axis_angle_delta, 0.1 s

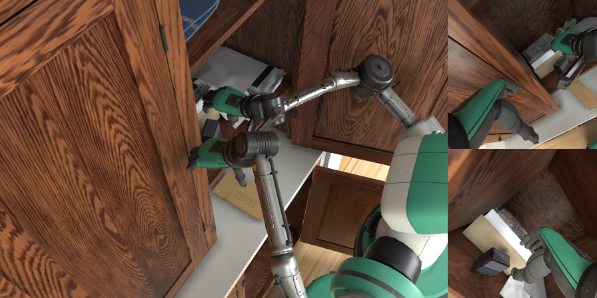R 582 -18 478, 41 -17 -90, 91 15 39, 55, tips 15 13 125, 21 83 126, 4 83 125, -12 83 122, -27 85 109. L 424 185 588, 0 0 -100, -100 0 0, 96, tips 15 12 123, 21 -106 124, 4 -106 125, -13 -107 122, -28 -104 102. Camera 73 597 1423, 37 -45 -81, -82 -57 -6

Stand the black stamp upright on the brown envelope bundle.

right position: 0.5 1.7 -2.4; rotation: -0.03 -0.63 0.78 4.5; thumb: 0.0 -0.2 0.0; index: 0.0 -0.1 0.0; middle: 0.0 -0.1 0.0; ring: 0.0 0.0 0.0
left position: 0.0 0.0 0.0
